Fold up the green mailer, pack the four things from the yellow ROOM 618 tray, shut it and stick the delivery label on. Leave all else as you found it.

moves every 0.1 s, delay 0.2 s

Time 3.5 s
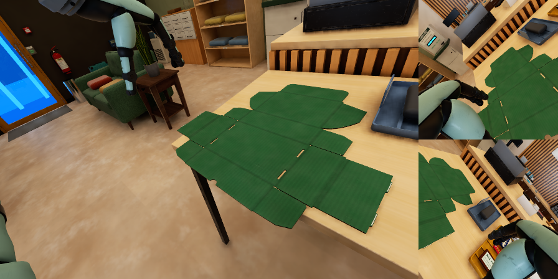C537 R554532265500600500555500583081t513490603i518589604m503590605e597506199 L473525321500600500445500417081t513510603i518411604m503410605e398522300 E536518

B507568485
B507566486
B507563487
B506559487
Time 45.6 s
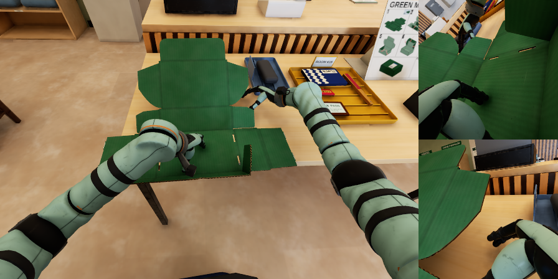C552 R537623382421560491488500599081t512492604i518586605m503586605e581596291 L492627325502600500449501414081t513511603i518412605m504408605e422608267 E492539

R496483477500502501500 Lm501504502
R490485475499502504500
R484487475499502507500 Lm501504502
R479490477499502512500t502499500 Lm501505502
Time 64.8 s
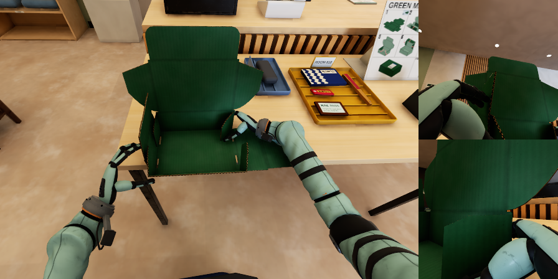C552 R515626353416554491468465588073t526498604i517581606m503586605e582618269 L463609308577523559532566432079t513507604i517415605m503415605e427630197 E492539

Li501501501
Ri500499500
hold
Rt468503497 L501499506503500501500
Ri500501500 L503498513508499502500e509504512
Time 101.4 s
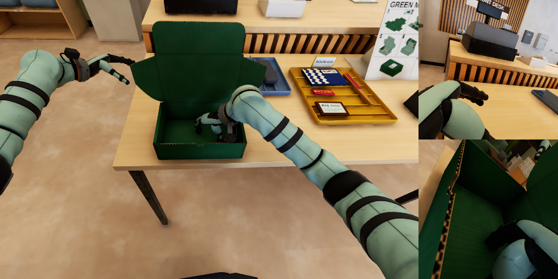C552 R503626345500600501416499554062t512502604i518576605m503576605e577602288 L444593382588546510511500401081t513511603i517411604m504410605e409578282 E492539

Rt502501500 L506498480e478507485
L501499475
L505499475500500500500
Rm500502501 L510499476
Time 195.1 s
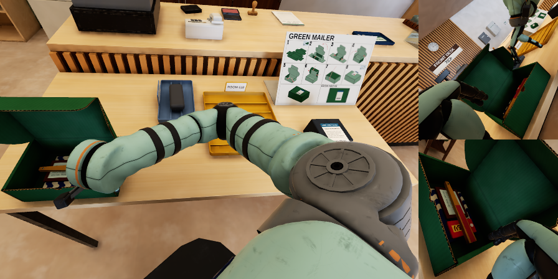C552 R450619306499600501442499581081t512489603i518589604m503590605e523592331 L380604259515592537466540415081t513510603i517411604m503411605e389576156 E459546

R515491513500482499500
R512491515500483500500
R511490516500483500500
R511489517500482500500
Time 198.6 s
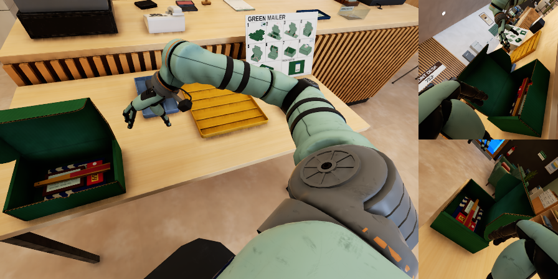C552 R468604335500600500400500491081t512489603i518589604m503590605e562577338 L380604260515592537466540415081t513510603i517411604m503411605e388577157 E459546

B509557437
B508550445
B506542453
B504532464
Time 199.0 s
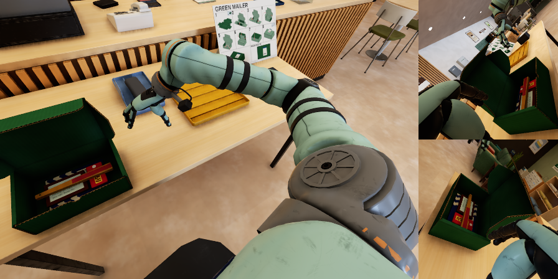C552 R468604335500600500400500491081t512489603i518589604m503590605e563577336 L380604260515592537466540415081t513510603i517411604m503411605e386577158 E459546

B502521476
B501511488
hold
hold
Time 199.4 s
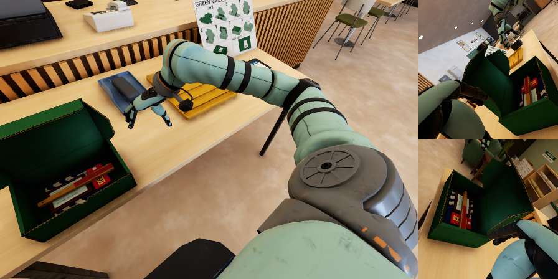C552 R469604335500600500400500491081t512489603i518589604m503590605e564577339 L381604260515592537466540415081t513510603i517411604m503411605e390576157 E460546

hold
hold
hold
hold
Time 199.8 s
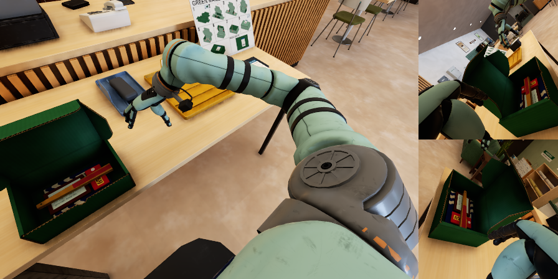C552 R468604334500600500400500491081t512489603i518589604m503590605e562577338 L380604259515592537466540415081t513510603i517411604m503411605e388576156 E459546

hold
hold
hold
hold
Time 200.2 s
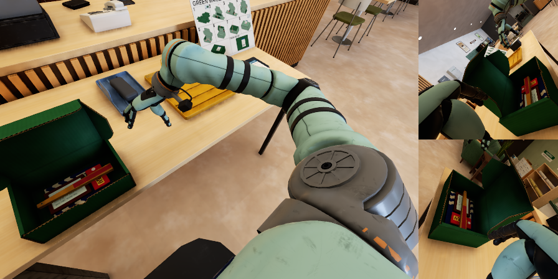C552 R468604334500600500400500491081t512489603i518589604m503590605e563577338 L380604260515592537466540415081t513510603i517411604m503411605e389576156 E459546

E513500
E539500
E572499
E603499
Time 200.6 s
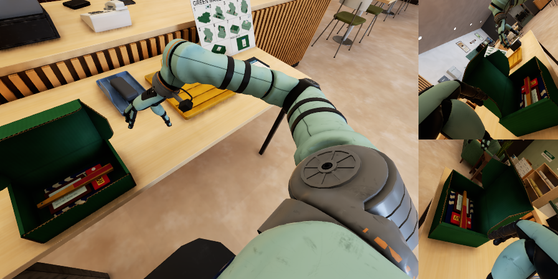C552 R471604335500600500400500494081t512489603i518589604m503590605e565577336 L381604263516592536464540416081t513510603i517411604m503411605e387576159 E461546

E626499
E635499
E630498
E610498
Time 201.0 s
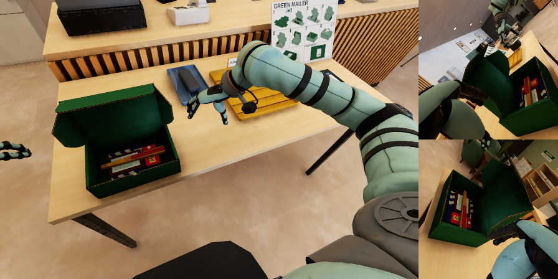C554 R512603338500600500405500530081t512489603i518589604m503590605e600576305 L401603303528592528436540435081t513510603i517411604m503411605e369576205 E482546

E579499
hold
hold
hold
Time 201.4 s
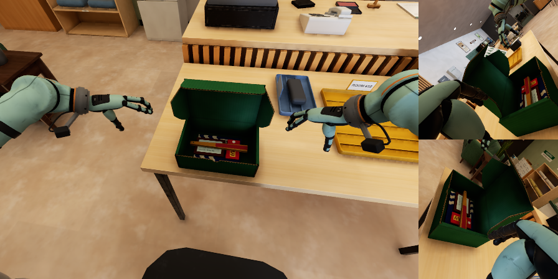C553 R565603316500600500433500574081t512489603i518589604m503590605e624576243 L453603342538592510411540476081t513510603i517411604m503411605e375576274 E513546

hold
hold
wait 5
R501492509502499508500 L509489512495501494500
R502486519504497515500 L518480526490503489500
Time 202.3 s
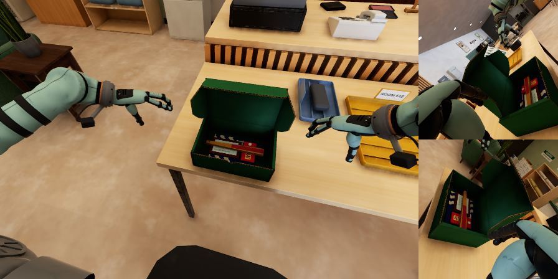C553 R569603314500600500436500577081t512489603i518589604m503590605e625576238 L457603344539592509411540480081t513510603i517411604m503411605e377576278 E515546

R502485524504497517500 L522479531488504487500
R502486524504497518500 L523479530488503487500
R502485522504497518500 L526482526489502487500e537516531
R501485521504497518500 L529487520489502486500e543523528
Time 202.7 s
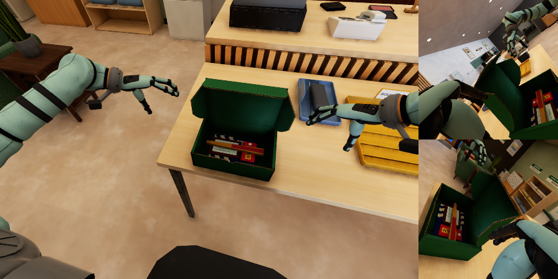C553 R569599321482598504435485575081t512489603i518589604m503590605e623579240 L464597353551586495416549477081t513510603i517411604m503411605e386580290 E515546

R497488521505497518500 L534493516488503486500e548526523
R494491520505498517500 L536498512489503488500e549524519
R490495520504498517500 L524500506494501493500e532515510
R486497520504497518500 Le512506502
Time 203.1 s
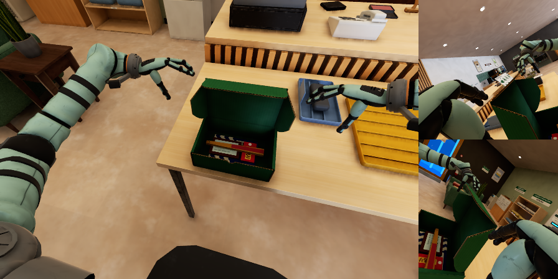C553 R568593331456589508438463570081t512489603i518589604m503590605e618586246 L477591362567571478426560471081t513510603i517411604m503411605e404588302 E515546

R482498518504497518500
R482499516504498516500
R489500510503499510500 L499499499
hold
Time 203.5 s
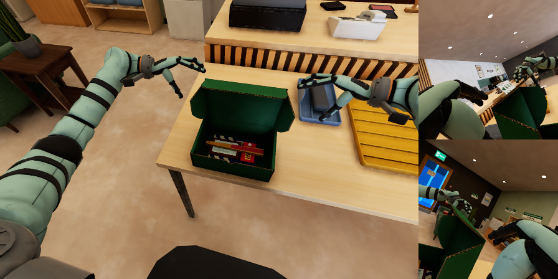C553 R561591341433573510448444564081t512489603i518589604m503590605e608593253 L483591364570566473429563469081t513510603i517411604m503411605e411593303 E515546

R500499499
hold
hold
hold
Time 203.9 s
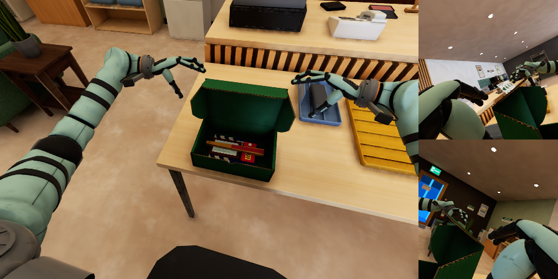C553 R558592344426567511453438562081t512489603i518589604m503590605e604596256 L483592364571566473429563468081t513510603i517411604m503411605e411593303 E515546

hold
hold
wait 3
R482504504500501501500 L518503494499500500500
R465508508499502503500 L534507490499499500500
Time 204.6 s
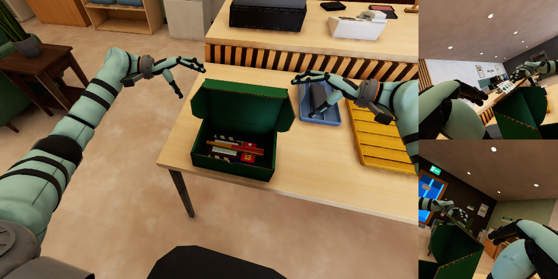C553 R558592344426567511453438562081t512489603i518589604m503590605e604596256 L483592364571566473429563468081t513510603i517411604m503411605e411593304 E515546

R470507505497503504500 L528506491497497499500
R483504501496505505500 L515504492495496498500
R489502499498506506500 L510502493495495496500
R490501497502505506500 L508502493498495494500
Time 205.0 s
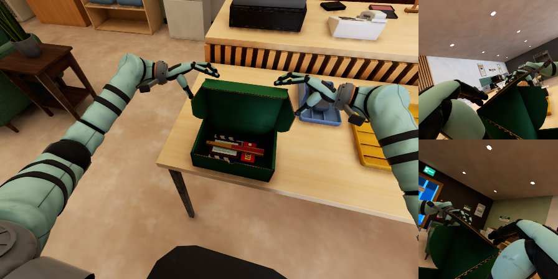C553 R547595346423563512460438567081t512489603i518589604m503590605e599600257 L494595360572563472431562463081t512511603i517411604m503411605e415597302 E515546

R493503492507503503500t501501501 L503503489505497494500
R494504486511501499500 L499504485510499496500
R495504483513501497500 L496504483513499497500
R496505483514501496500 L496504483514499496500
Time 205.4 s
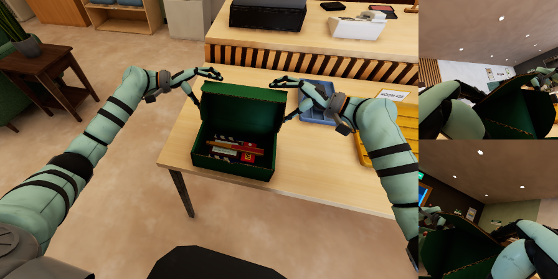C553 R543597344422558521465430563081t512489603i518589604m503590605e596607252 L496596357578559479438569463081t512511603i517411604m503411605e414604296 E515546

R496506484514500496500t501501500 L497506483514500496500t501499500
R496506485513500496500 L497507484513500497500
R495507485513500497500 L497507485513500497500i501501500
R496508485513500497500i500498501 L497508485513500496500
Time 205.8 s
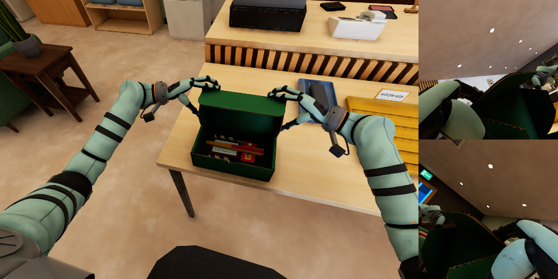C553 R542599338426558535461421548081t513490603i518590604m503590605e593614244 L494599350581558493442579478081t513510603i517410604m503411605e413611288 E515546

R496508485513500496500 L497509485513500496500i501502501
R496509486514500496500 L497509486513500497500
R496510487514500497500i500497501 L497510486514500497500i500503501
R496510487513500497500 L497510487513500497500
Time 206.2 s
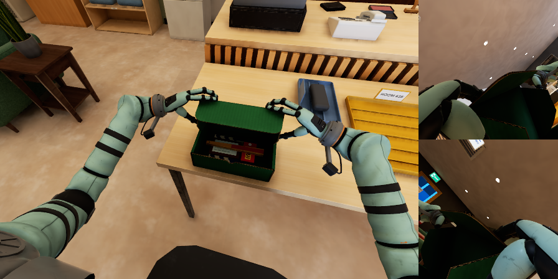C553 R540603332429553547457415531081t513490603i518591604m503590605e588621237 L493603345584554505447584495081t513510603i518409604m503411605e415618280 E515546

R496510488512500496500t501502500i500497501 L498510488512500497500
R497510490511501497500 L498510490512500497500t501500500i500503502
R498510491511501497500t501503500i500497501 L498510491511500497500
R498511491511500497500t501504500 L498510491511500497500t501499500
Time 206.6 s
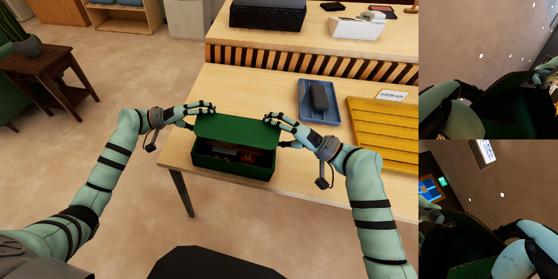C553 R539608328432548556453413516081t513490603i518590604m503590605e583624233 L492608341587548514451586509081t513511603i518410604m503411605e417622274 E515546

R498511492510500497500t500504501 L499511492510500497500t501498500i499504501
R498510494510500497500i500496501 L499511493510500498500
R498510494510500497500t500502501 L499511493510499498500t500497500
R498510495509500498500e495503495 L500510495509499498500t500496501
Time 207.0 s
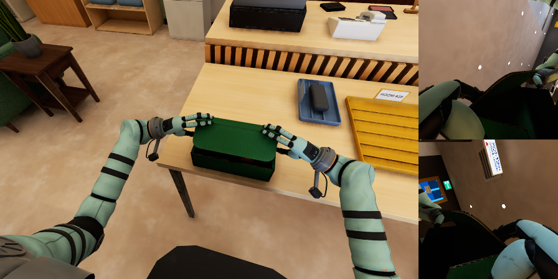C553 R538613325435540564449414501081t513493603i518589604m503590605e576628228 L491613337589540522455586526081t514509603i518411604m503411605e421626268 E515546

R499505496505500499500 L500505497505500499500
R500501498 Lt500497500i500501500
Rt501501500
Li500499500
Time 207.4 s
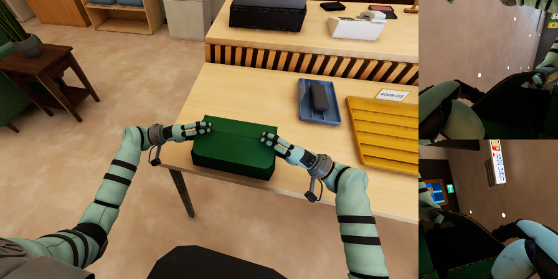C553 R538616323436535568447416493081t513494604i518588604m503590605e574629226 L490615336590536526457584533081t513508603i518413605m503411605e423627265 E515546

hold
Ri499498500
Ri499497500 L501499499
Ri499495501
Ri500494502
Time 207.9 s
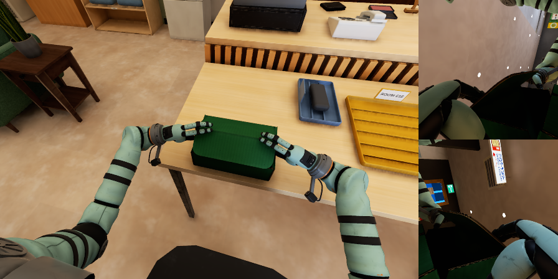C553 R538616323436536568447416494081t513494603i518588604m503590605e575629226 L491615336590536526457584532081t513506603i518411604m503411605e423627265 E515546

Ri500492502
Ri500491502 Lt501500500
Ri500490503
Ri500488503
hold
Li500499500
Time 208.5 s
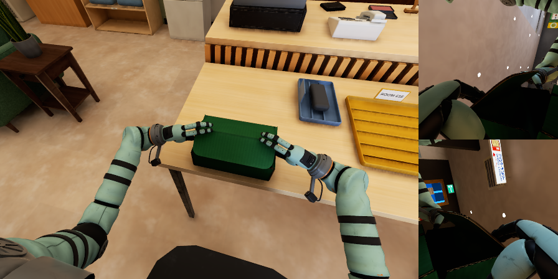C553 R538615323435536568447416493081t513493603i518586605m503590605e575629226 L491616336590536526457584532081t513507603i518411604m503411605e423627265 E515546

hold
hold
Ri499491501
hold
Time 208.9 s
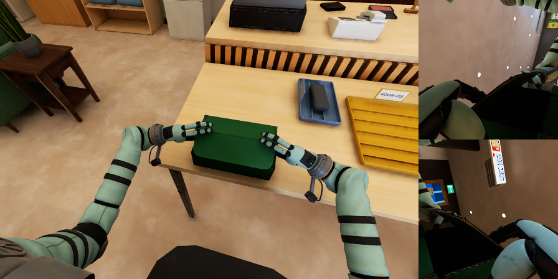C553 R538615323435535568447416493080t513493603i518583606m503590605e575629226 L491616336590536526457584532081t514507603i518412605m503411605e423627266 E515546

L498498500
R502500500i499492501 L482491502495497501500
R503501499i499494501 L466482504489493503500
R502503499i499494501 L470480502487492504500t499503501
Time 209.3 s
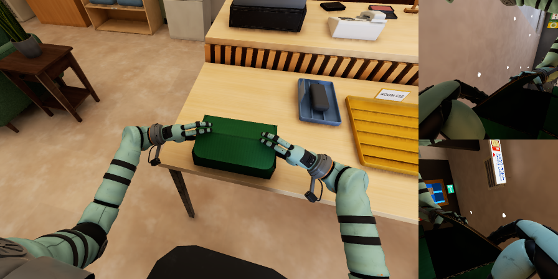C553 R538616323435536568447416493078t513494603i518580606m503590605e575629226 L487614336589538527455585529081t514507603i518412605m503411605e420626265 E515546

R501504499 L483482499486492504500t499504501
R501503499i499493501 L493484497486491504500
Ri499493501 L498485497486491504500
L501485497485491504500e479490496
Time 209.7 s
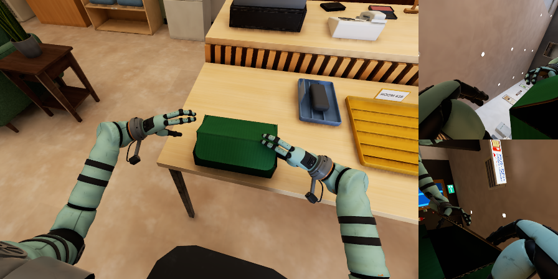C553 R539617323435535568447416493078t513494603i517580606m503590605e575629226 L478607337582550529447585504081t513510603i518412605m503411605e410623261 E515546

Ri500494501 L502485496485491503500e477487499
L503486496486491503500e478487501
Rt501500500 L505488496486491504500
L508490496486491504500
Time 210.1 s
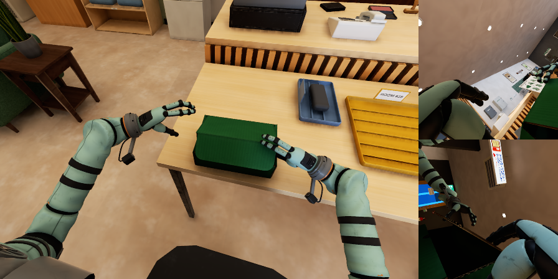C553 R539617323435535568447416493078t513495604i517580606m503590605e575629226 L478602336576560527444580480081t513510603i518412605m503411605e402620261 E515546

L509492496486491504500
Ri499495501 L511494496486491504500
L513495496486491504500
L514497496486491504500
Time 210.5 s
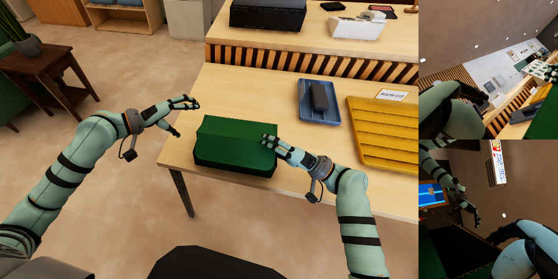C553 R539617323435536568447416493078t513495603i517581606m503590605e575629226 L482599334567571522443568453081t513510603i518412605m503411605e393611266 E515546

L515499497485491504500
L516499497485491504500
Rt502500500i500496500 L516499497485491504500
L515499497486491504500
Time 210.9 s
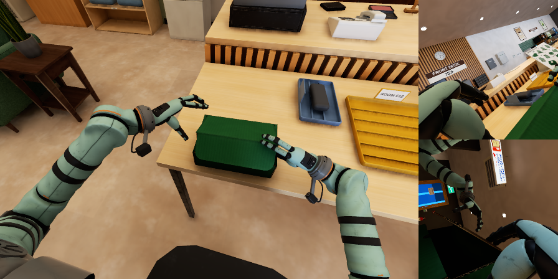C553 R539617323435536568447416493078t513495604i517581606m503590605e575629226 L487599333560578515447554435081t513510603i518412605m503411605e396611271 E515546

L515500497486491504500
L515500497485491504500e519498523
L515499497485491504500
L516499497485491504500
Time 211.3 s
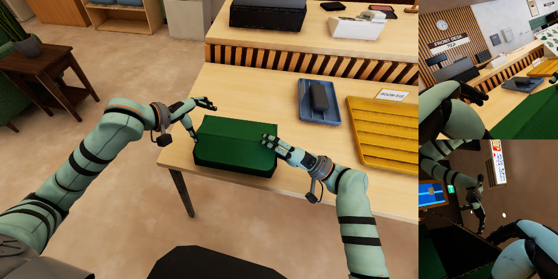C553 R539617323436536568446416493077t513495603i518581606m503590605e575629226 L494600331554584505454534418081t513510603i518412605m503411605e403611280 E515546

Ri499495501 L515500497486492504500
L514500498486492504500
Ri499494501 L514501498486491504500
L516505498488493504500
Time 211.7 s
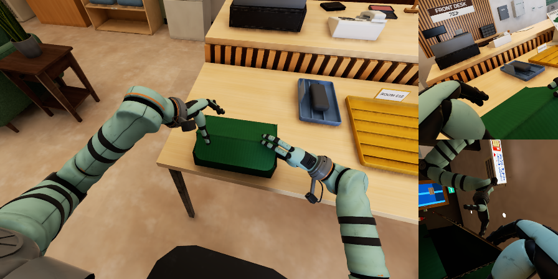C553 R539617323436536568446416493077t514495604i517581606m503590605e575629226 L500601330549587493464512407081t513510603i518412605m503411605e411608291 E515546

L518510498492495503500
Ri500494501 L518516499496497501500
Ri500493501 L517520500
L511518499503500500500
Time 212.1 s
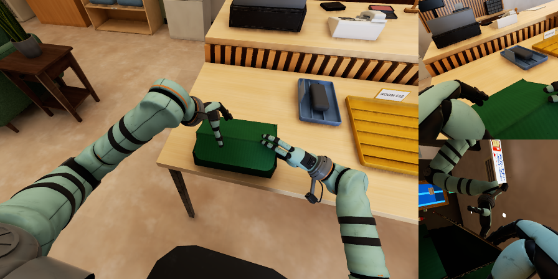C553 R538617323436536568447416493077t514495604i517581606m503590605e574629226 L508605329546588484474496404081t513510603i518412605m503411605e419605298 E515546

L503511496507500500500i500499500m500501500
L500505496509500500500
L500503498510500500500t500499501i500501501
L500503499510500500500m500501500
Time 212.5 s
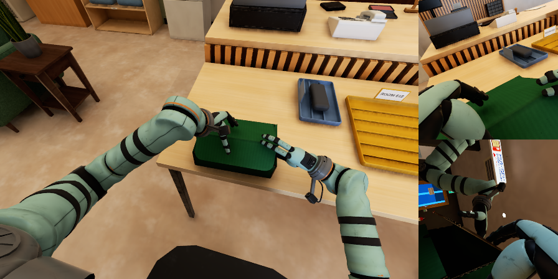C553 R538617323435536568447416493077t514495603i518580606m503590605e575629226 L511612329545589491474503404081t513510603i518411604m503411605e422611293 E515546

Ri499494501 L500503499510500500500t500498501i500503501m500502500
L500503499510499499500t500497501m500501500
L501503500510499499500t500492502i500503501m500502500
Ri499493501 L501503500510500499500t500497501i500502500m500504500
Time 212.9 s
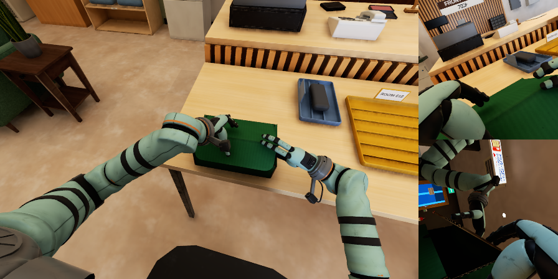C553 R538617323435536568447416493077t514495603i517580606m503590605e575629226 L511614329546589504474518405081t513508604i518415606m503413605e421614289 E515546

L500503500509500499500t500497501i500499500m500501500
L500503501509500499500t500495501i500501500m500501500
Ri500495501 L501502502509499498500i500499500
Ri500496501 L501502502509499498500t499494501i500501500m500501500
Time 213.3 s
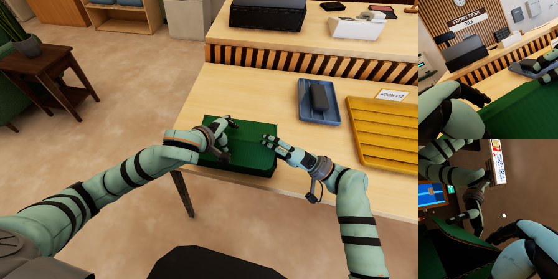C553 R539617323435536568447416493076t514495604i517578607m503590605e575629226 L512615330547587517475532409077t514506605i517418606m503415605e419616286 E515546

Rt501499499i500497500 L501501502509500499500m500502500
Ri500499500 L501502502509500498500t500495501
L501502502510500498500t500495501i500501500m500502500
Rt501499500 L501502502510500498500t500495501
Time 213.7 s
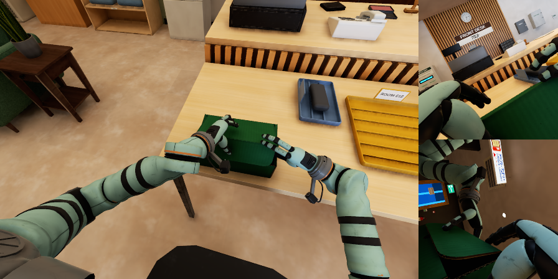C553 R539617323436536568447416493075t514495603i517577607m503590605e575629226 L512616332549582529476544413072t513503605i517419607m503417605e417617282 E515546

Ri501502500 L501502501509500497500
Ri501510498 L501501501506499498500m500501500
Rt502499500i501511498
Rt503499500i500508498 L500500500501500500500t500497500
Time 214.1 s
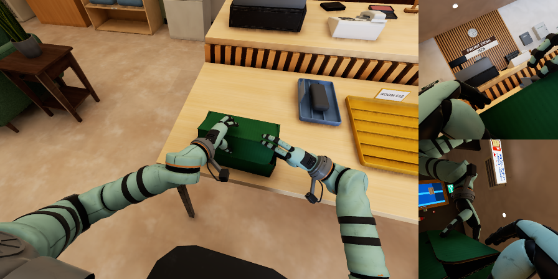C553 R539617323436536568447416494077t513495603i517581606m503590605e575629226 L512617333551577539478555420069t513500606i517420607m503418605e416619279 E515546

hold
Li500501500
Rt503499500 Lt499497500
Lm500501500
Rt504499500
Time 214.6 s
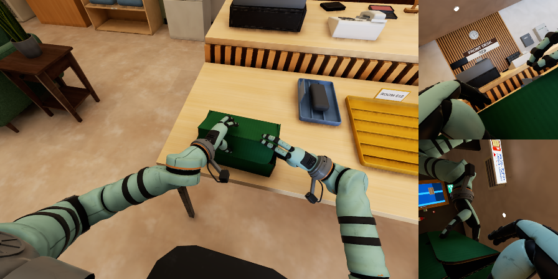C553 R539617323436536568446416494081t514496603i518589604m503590605e574629226 L512617333551576539478556420066t513499605i517422607m503419605e415619279 E515546

Li500501500m500501500
Lt500497500m500501500
hold
Lt500496500m500501500
Li500501499m500501500
Lm500501500
Lt500496500i500501500m500502500
Lt499495500i500501500m500502500
Li500502500m500502500
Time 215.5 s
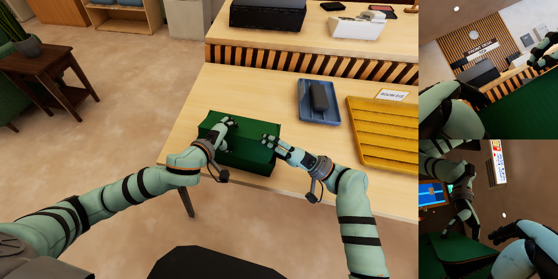C553 R539617323436536568446416494081t514496603i518589604m503590605e575629226 L512617333551576539478556420063t513498605i517424606m503420605e415619279 E515546

Lm500502500
Lt500495500i500502500m500502500
Lm500502500
Lt500495500i500502500m500502500
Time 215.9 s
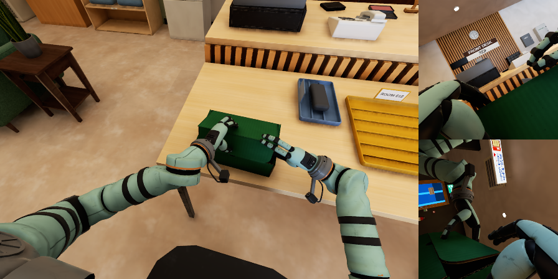C553 R539617323436536568446416494080t514496603i518589604m503590605e575629226 L512617333551576539478556420059t513496605i517426606m503423605e415619279 E515546

Li500502500m500502500
Lt500495500m500503500
Li500502500
hold
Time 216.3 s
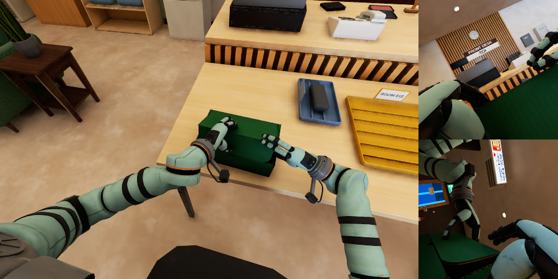C553 R539617323436536568446416494080t514496603i518589604m503590605e575629226 L512617333551576539478556420055t513494605i517427606m503424605e415619279 E515546

Li500502500
hold
Lt500495500m500503500
hold
Li500502500
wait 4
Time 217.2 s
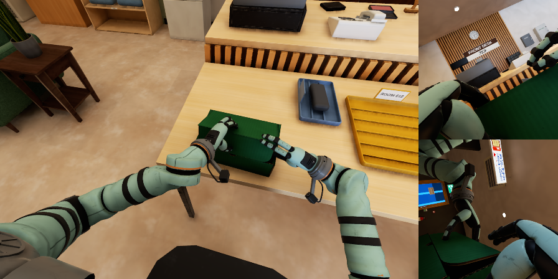C553 R539617323436536568446416494080t514496603i518589604m503590605e575629226 L512617333551576539478556420053t513493605i517428606m503425605e415619279 E515546

Li500503500
hold
hold
Rt502498500 Lt501495500
hold
hold
Lm500503500
Rt502498499
hold
hold
hold
hold
Lt500495500
hold
hold
hold
Lt500496500
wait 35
R517494496494499496500
R534490493488498492500
R537492493486498490500t499497501
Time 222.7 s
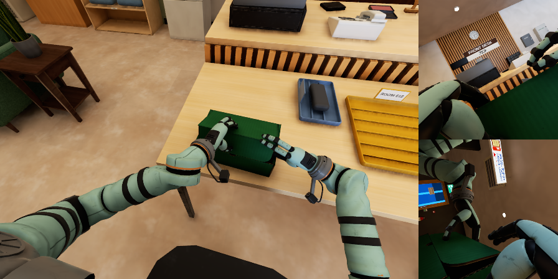C553 R540617323436537567446416495081t515496603i518589604m503590605e578628225 L512617333551576539478556420053t513492605i517428606m503425605e416619279 E515546

R531496496486499490500t497496501
R522500500486498490500
R515504503486498490500t498498500 Lt500497499i500502499
R512507504486498490500
